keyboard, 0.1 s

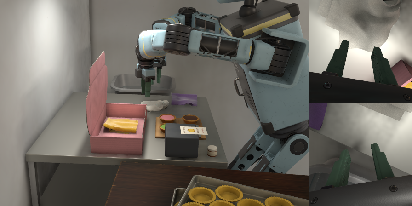R 18 500 1655, 4 99 -11, -79 -3 -61, 34. L -24 502 1486, 1 100 4, 38 3 -92, 37. Base. Camera 580, 1 35 94, 100 -3 0

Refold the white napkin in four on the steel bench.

R> a1 w2 q1 l1 L> a3 f1 w2 e3
